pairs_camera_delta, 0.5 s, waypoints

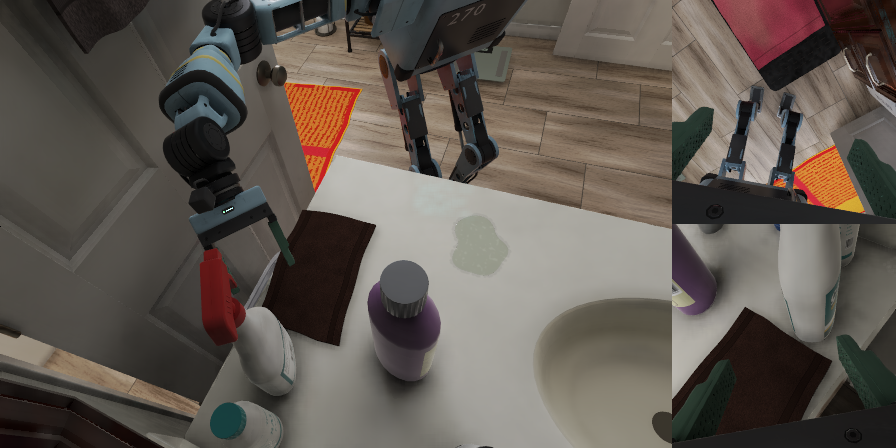R -116 73 600, 42 89 15, -88 44 -15, 83. L 440 -394 616, 13 54 83, -92 38 -10, 110. Camera 620, -13 -54 -83

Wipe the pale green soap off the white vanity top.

R: position x=+19 y=-19 z=+19 rotation rx=+5.8 ry=-18.3 rz=-15.3 grip=-20 | L: position x=+0 y=+0 z=+0
